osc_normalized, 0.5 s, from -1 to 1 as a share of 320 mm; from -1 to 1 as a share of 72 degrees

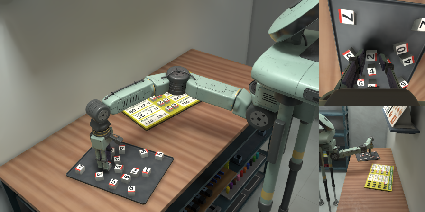R 661 441 46, 1 0 -100, 34 -94 0, 40. Base. Camera -209 1060 1025, 55 -61 -57, -75 -65 -4

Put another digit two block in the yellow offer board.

[0.000, 0.001, -0.032, 0.000, 0.000, 0.000, 0.59, 0.000, 0.000, 0.000]
